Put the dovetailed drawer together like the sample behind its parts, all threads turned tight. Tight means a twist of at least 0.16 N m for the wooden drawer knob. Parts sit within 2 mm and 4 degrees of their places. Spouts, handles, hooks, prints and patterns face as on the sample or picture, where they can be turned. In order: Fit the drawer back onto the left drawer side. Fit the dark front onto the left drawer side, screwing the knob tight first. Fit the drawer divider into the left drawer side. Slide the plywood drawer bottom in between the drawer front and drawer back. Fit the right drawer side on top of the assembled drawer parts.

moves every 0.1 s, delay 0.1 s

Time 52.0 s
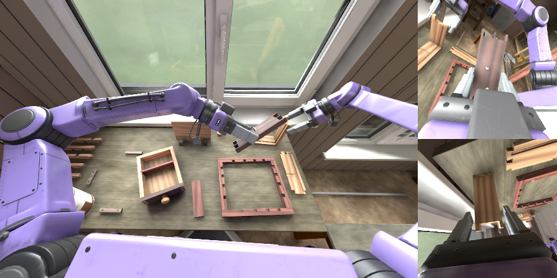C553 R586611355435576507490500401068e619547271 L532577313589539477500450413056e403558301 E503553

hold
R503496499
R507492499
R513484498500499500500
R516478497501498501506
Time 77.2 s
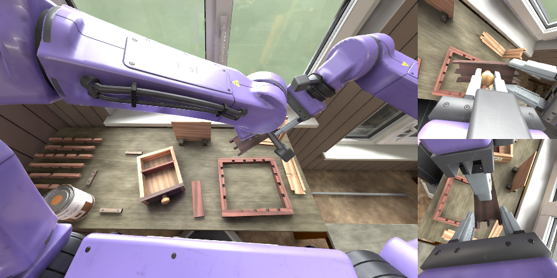C553 R546576322453588500450474583056e624545259 L534579317527586544592463514028e443505271 E503553

L500500500520563532500
L500500500520563533500e490521530
L500500500520563533500
L500500500520563533500e492523528
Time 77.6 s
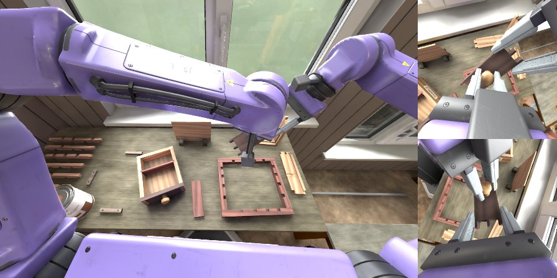C553 R546576322453588500450473583056e624545259 L534579317527586544583502445028e439510281 E503553

L500500500520563533500
L500500500520564532500e495522524
L500500500520564533500e496522522
L500500500520564532500
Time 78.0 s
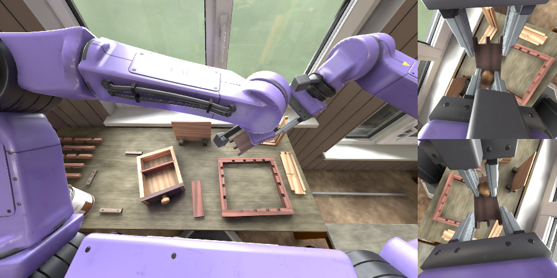C553 R546576322453588500451473583056e624545259 L534579317527586544520540410028e436518289 E503553

L500500500520563532500e498523519
L500500500520563532500
L500500499521563532500e499523517
L500500500521564533500
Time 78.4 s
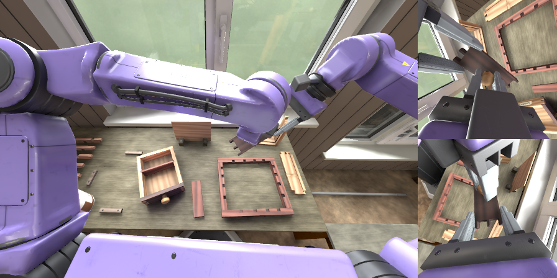C553 R546576322453588500451474583056e624545259 L534579317527586544444551434028e435525296 E503553

L500500500521564533500e501524516
L500500500520564533500
L500500500517553527500
L500500500511534517500
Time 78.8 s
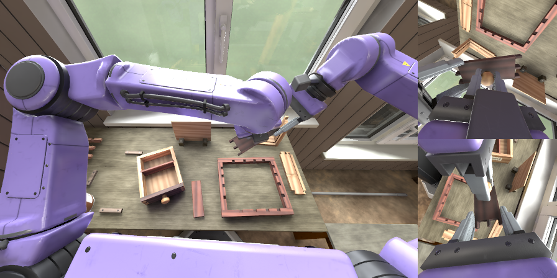C553 R546576322453588500451473583056e624545259 L534579317527586544404526509028e436534301 E503553

hold
hold
hold
hold
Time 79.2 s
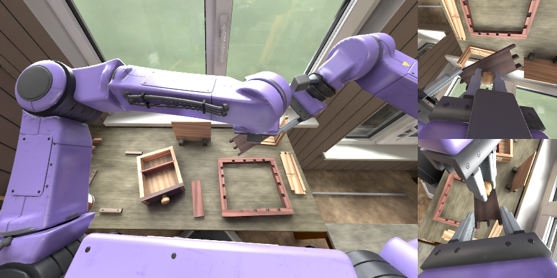C553 R546576322453588500451473583056e624545259 L534579318527585544405518524028e436535302 E503553

L499500499500500500510
L499500499500500500507
hold
L500500500
L500500500499497499500e501501501
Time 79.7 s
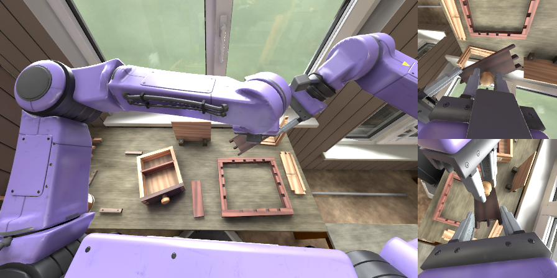C553 R546576322453588500451473583056e624545259 L534579317527585544405518524035e435535302 E503553

L500500500493480490500e501496498
L500499500487461480500
L500499500482445472500e499482489
L500499500481439469500
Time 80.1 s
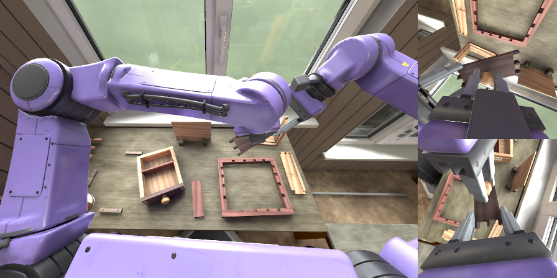C553 R546576322453588500451473583056e624545259 L534579317527586544405531498035e435534301 E503553

L500500499480437468500e500479486
L500500500480437468500
L500500500479436467500e501479484
L500500500479436467500
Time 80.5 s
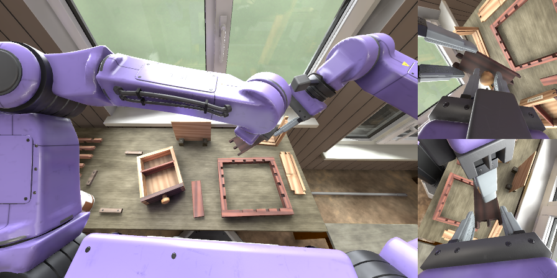C553 R546576322453588500451473583056e624545259 L534579317527586544446552433035e435526297 E503553

L500499500479436467500e502479482
L500499499480437468500
L499499500480437468500e504480480
L499500500480437468500
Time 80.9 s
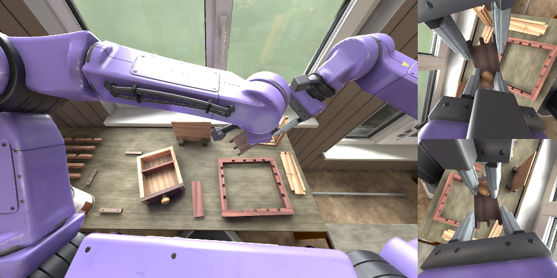C553 R546576322453588500451473583056e624545259 L534579317527586544523539411035e436519291 E503553

L500500500479437467500e506480477
L500500499479437467500e507480475
L500499499479436467500
L499499500480436468500e510481472
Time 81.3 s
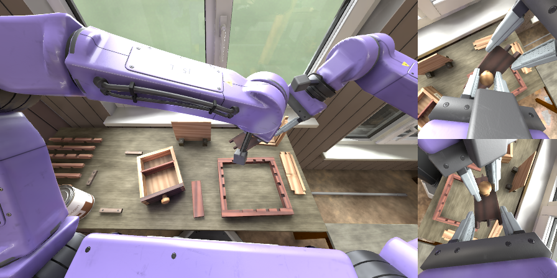C553 R546576322453588500451473583056e624545259 L534579317527586544589495454035e439511281 E503553

L500499500480436468500
L500500500480437468500
L500500500480437467500e514484468
L500499500481440469500
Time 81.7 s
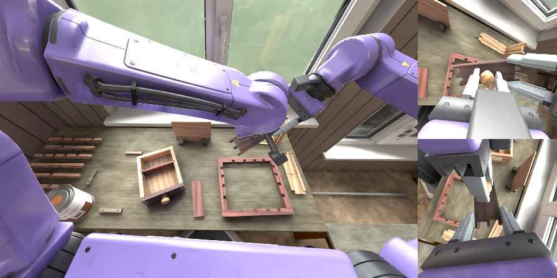C553 R546576322453588500451473583056e624545259 L534579317527586544591463518035e442506273 E503553

L500499500486456477500
hold
hold
L499500500499498499489
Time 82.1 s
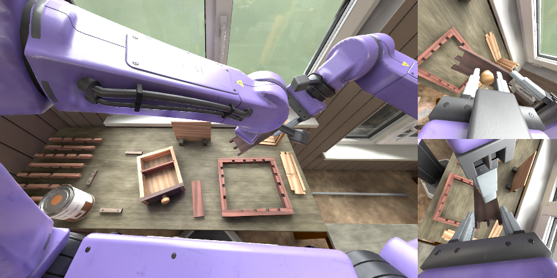C553 R546576323453588500451473583056e624545259 L534579317527586544561449561035e446502265 E503553

hold
hold
L500500500500500500493
L500500500501504502500
L500500500507520510500
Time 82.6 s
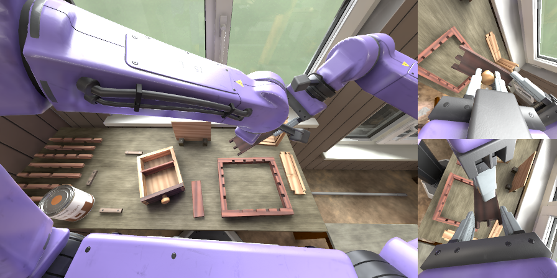C553 R546576323453588500451473583056e624545259 L534579317527586544560449562028e446502265 E503553

L500500500513539520500e489509523
L500500500517554528500
L499500500519561531500
L499500501520563532500e485519534
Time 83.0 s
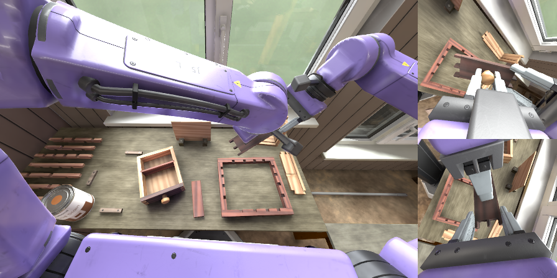C553 R546576323453588500451473583056e624545259 L534579317527586544584457532028e443504270 E503553

L500500500520564533500
L500500500520564533500e489522533
L500500500520563533500
L500500500520563532500e492522528
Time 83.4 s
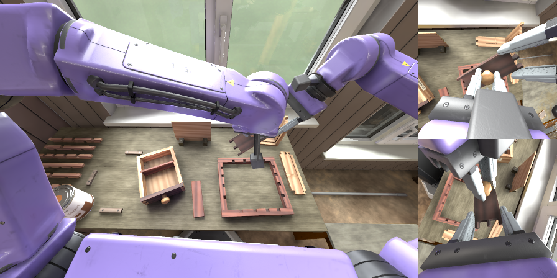C553 R546576322453588500451473583056e624545259 L534579317527586544591492460028e439510280 E503553

L500500500520563532500
L500500500520563532500e494523525
L500500500520564533500
L500500500521564533500e497524522
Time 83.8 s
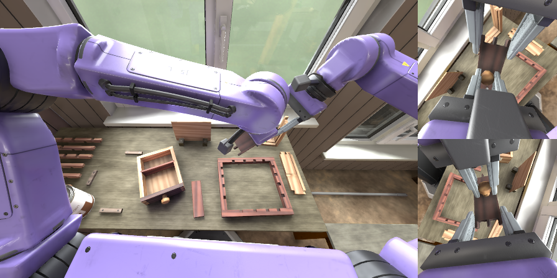C553 R546576322453588500451473583056e624545259 L534579317527586544539532414028e436517289 E503553

L500500500520564533500
L500500500520563532500e499524519
L500500500520563532500
L500500500520563532500e500523517
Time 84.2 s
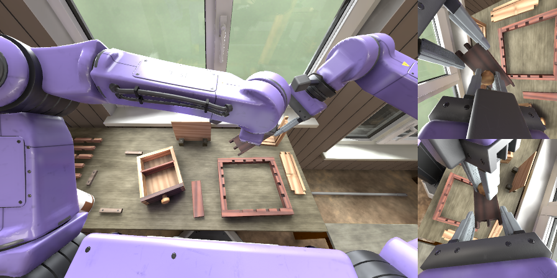C553 R546576322453588500451474583056e624545259 L534579317527586544461551423028e435524295 E503553

L500500500520564533500
L500500499520564533500e502523515
L500500499520561531500
L500500499514544522500
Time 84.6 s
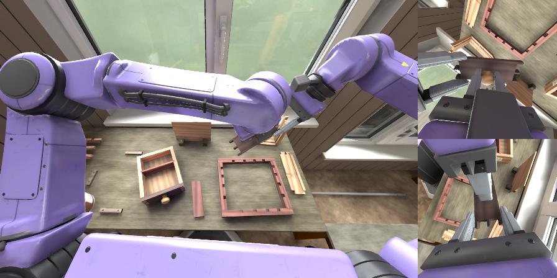C553 R546576322453588500451474583056e624545259 L534579318527586544409537483028e435532300 E503553

hold
L500500500503509505500
hold
hold
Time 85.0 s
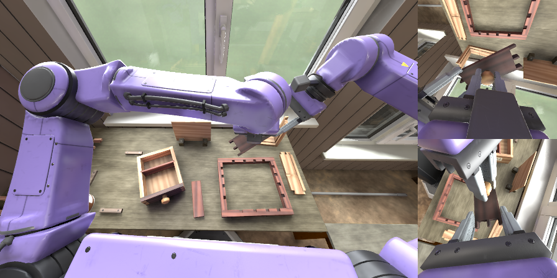C553 R546576322453588500451474583056e624545259 L534579317527586544404519523028e436535302 E503553

hold
L500500499500500500510
L500500499500500500507
hold
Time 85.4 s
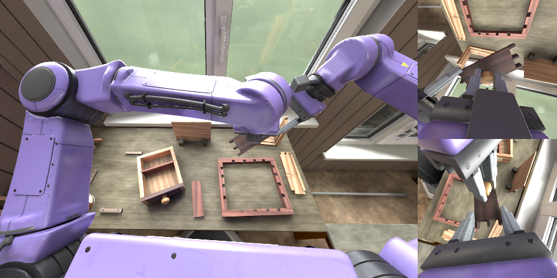C553 R546576322453588500451473583056e624545259 L534579318527586544405518524038e436535302 E503553

hold
L499500500496489494500
L499500500490470485500e499492495
L499500500485452475500
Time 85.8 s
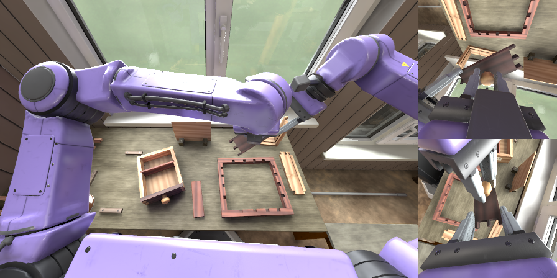C553 R546576323453588500451473583056e624545259 L534579317527586544404519522035e436535302 E503553

L500499500481441470500e499481488
L500499500480437468500
L500499500479437468500e500479486
L500500500480436468500
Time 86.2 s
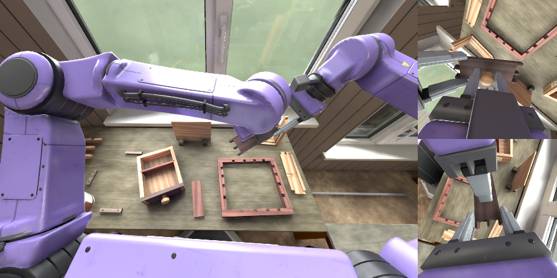C553 R546576322453588500451473583056e624545259 L534579317527586544419545463035e435529299 E503553

L500500499480437468500e501480484
L500500499480436467500
L500499499480437467500e502480482
L500499500479436467500
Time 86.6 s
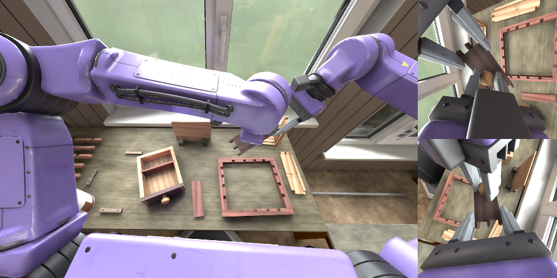C553 R546576322453588500451473583056e624545259 L534579317527586544483549415035e436522293 E503553

L500499500479437467500e504480480
R500500500 L500500500479436467500
L500500500480437468500e506480477
L499500500480437468500
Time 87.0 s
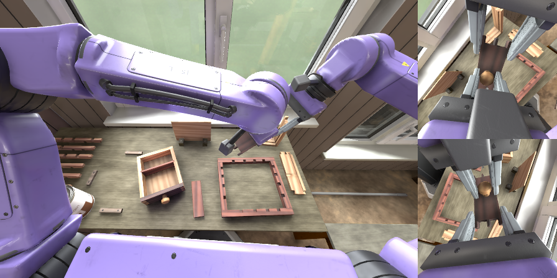C553 R546576322453588500451473583056e624545259 L534579317527586544559521422035e437515287 E503553

L499499500480437468500e508481474
L499500500479436467500
L500500500479436467500e511482470
L500499500480436467500
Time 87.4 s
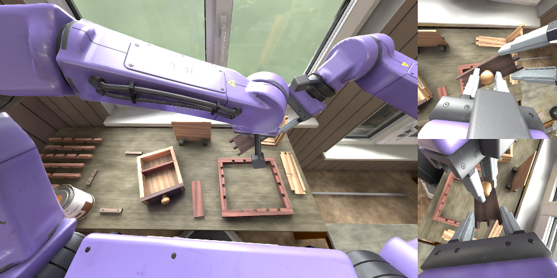C553 R546576323453588500451473583056e624545259 L534579317527586544596475490035e441507275 E503553

L500499500480437468500e515484468
L500499500483448473500
L500500500489466482500
hold
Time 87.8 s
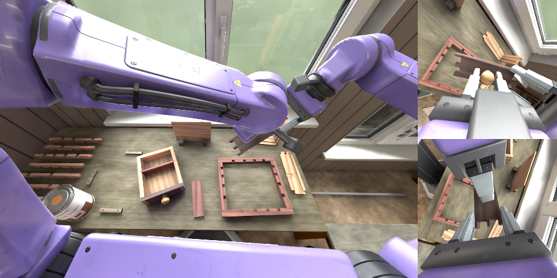C553 R546576323453588500451473583056e624545259 L534579317527586544572452550035e444503268 E503553

hold
L500500500500500500489
hold
hold
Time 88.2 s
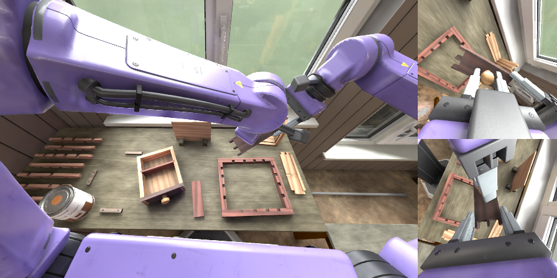C553 R546576323453588500451473583056e624545259 L534579317527586544560449562028e446502265 E503553

hold
L499500500503510506493
L499500500509529515504e491508518
L499500500515548525500
